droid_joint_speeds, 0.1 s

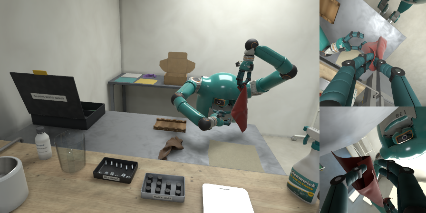R joints 105 45 -78 64 -7 100 14, 450 -16 110, -79 60 -9, -58 -70 42, 26, tips 0 -22 146, 12 20 147, -12 21 146. L joints 146 52 -63 89 -59 113 -157, 421 54 314, 6 -5 -100, -55 83 -7, 0, tips 0 6 146, 12 -5 147, -12 -6 147. Torso joints 371. Base. Camera 1698 -242 621, -92 -15 -36, -17 98 3

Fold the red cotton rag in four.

[0.00, -0.01, 0.00, 0.03, 0.00, -0.04, 0.01, 0.79, 0.000, 0.000, 0.000, 0.000, 0.000, 0.000, 0.000, 0.000, 0.000, 0.00, 0.00, 0.00, 0.00, 0.00, 0.00, 0.00, 1.00, 0.000, 0.000, 0.000, 0.000, 0.000, 0.000, 0.000, 0.000, 0.000, 0.000, 0.000, 0.000, 0.00]
